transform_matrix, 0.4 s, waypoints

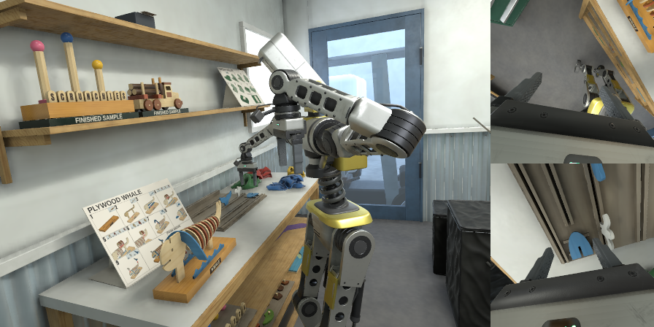R 172 -697 104, 1 1 -100, 74 -67 0, 75. L 248 328 390, 0 0 -100, 0 -100 0, 110. Base. Camera 506 1123 553, -17 -97 -18, -98 19 -9
right matrix: 0.669 0.744 0.007 0.172 0.744 -0.669 0.009 -0.697 0.011 -0.001 -1.000 0.104; gripper: 0.075
left matrix: 1.000 0.000 0.000 0.248 0.000 -1.000 -0.002 0.328 0.000 0.002 -1.000 0.390; gripper: 0.110
base: 0.000 0.000 0.000

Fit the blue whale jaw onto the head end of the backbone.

right matrix: 0.569 0.822 -0.004 0.142 0.822 -0.569 -0.002 -0.753 -0.004 -0.002 -1.000 0.097
left matrix: 1.000 0.000 0.000 0.248 0.000 -1.000 -0.001 0.328 0.000 0.001 -1.000 0.390
